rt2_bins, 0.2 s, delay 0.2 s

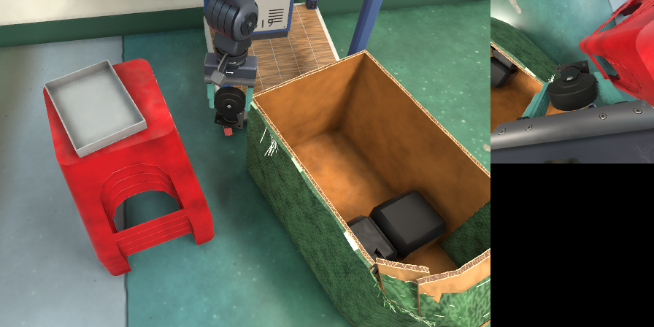R 712 -291 667, 13 -6 -99, -24 -97 2, 73. Camera 1332 -374 1389, -53 10 -84, 17 99 2

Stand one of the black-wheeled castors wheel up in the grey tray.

0 115 94 139 122 128 144 121
